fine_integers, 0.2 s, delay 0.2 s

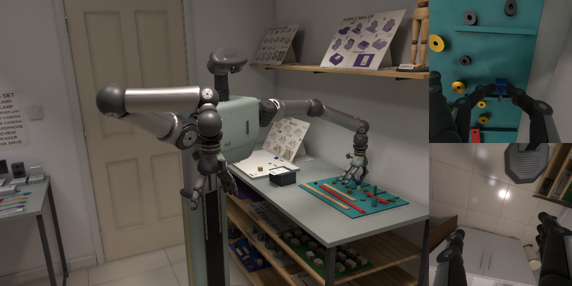R 378 -346 351, 0 -1 -100, 0 100 -1, 126, tips 0 -75 145, 23 74 147, 0 74 147, -23 74 147. L 282 788 39, 0 1 -100, 38 92 1, 17, tips 0 19 144, 23 -100 132, 0 -16 146, -23 -99 132. Base. Camera 1139 -971 800, -74 62 -27, 66 75 -5
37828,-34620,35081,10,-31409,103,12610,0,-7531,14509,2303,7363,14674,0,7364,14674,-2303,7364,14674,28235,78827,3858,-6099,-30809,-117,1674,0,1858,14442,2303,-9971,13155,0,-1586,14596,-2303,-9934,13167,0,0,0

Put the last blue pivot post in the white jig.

37818,-34631,35082,11,-31414,107,12610,0,-7528,14510,2303,7360,14675,0,7360,14675,-2303,7360,14675,28196,78799,5843,-6098,-30807,-115,109,0,20,13609,2303,-8963,13923,0,1136,13279,-2303,-8936,13922,5,-4,-2
